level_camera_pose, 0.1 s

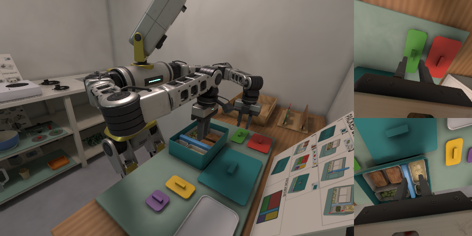R 108 315 514, 1 100 0, -60 1 -80, 30. L 338 371 701, 0 100 1, 80 1 -60, 30. Base. Camera 449, 2 44 90, 100 -4 0
R527579379501600500440501420030 L584593425500600501580501440030 B500500500

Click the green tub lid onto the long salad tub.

R520579366500600500440500420030
